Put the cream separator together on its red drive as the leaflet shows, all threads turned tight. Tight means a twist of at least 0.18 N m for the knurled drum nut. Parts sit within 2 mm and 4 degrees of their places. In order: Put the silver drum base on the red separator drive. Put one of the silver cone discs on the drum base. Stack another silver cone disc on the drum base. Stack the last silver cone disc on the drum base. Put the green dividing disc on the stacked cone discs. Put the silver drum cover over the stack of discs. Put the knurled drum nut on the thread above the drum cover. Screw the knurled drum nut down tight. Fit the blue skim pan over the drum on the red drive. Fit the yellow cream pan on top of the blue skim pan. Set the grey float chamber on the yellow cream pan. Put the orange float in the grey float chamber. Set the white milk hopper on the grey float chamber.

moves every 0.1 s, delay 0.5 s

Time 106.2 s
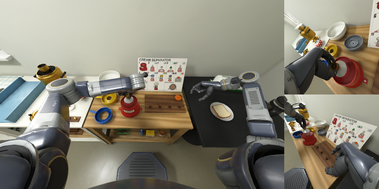C552 R586619341451582470447500585032t515514624i515579625m506544574r490540566l479539560e614598263 L475629349500600500579500439022t515475624i523437626m506439626r490458558l478459552e422574311 E500552

L499501498499551499500t499489498
L499501497499545499500r500500499e475481478
L499501497500539499500e485473487
L499501497500535500500
L498501498500532500500
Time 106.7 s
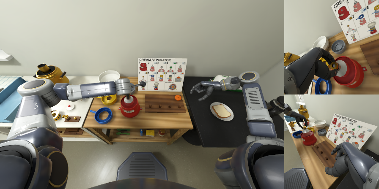C552 R586619341451582470447500585032t515514624i515579625m506544574r490540566l479539560e614598263 L475629350500600501510501400021t516475624i523436625m506439625r490457557l478459552e400566300 E500552

L498501498499530500500
L497501498499529500500
L498501498499530500500e501521501
L498501498499534500500
L498501498499537500500e511527509
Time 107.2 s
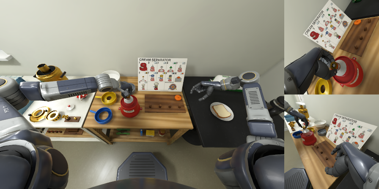C552 R586619341451582469447500585032t515514624i515579625m506544574r490540566l479539560e614598263 L476629349500600501437500422021t515474624i523436626m506438626r490457556l478459551e392555292 E500552

L498501498499542500500
L498501498499548501500e529516524
L497501498499552500500e538505531
L497501498499553500500
L497501498500553501500
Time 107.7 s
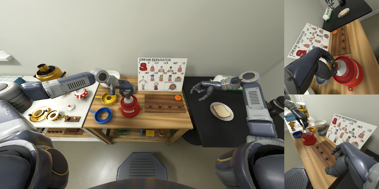C552 R586619341451582470447500585032t515514624i515579625m506544574r490540566l479539560e614598263 L476629350500600501407500464021t515474624i524435626m506438626r490457556l478459551e392563292 E500552

L497501498500553501500e553494528
L497501499499553502500
L497501499499553502500e554490518
L497500499499539502500
L497500499500518501500
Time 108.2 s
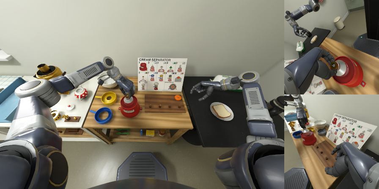C552 R586619341451582469447500585032t515514624i515579625m506544574r490540566l479539560e614598263 L476629350501600501418500558021t515473624i524435626m506438626r490457556l478459551e413569308 E500552

hold
hold
L499499499500500500500
hold
hold
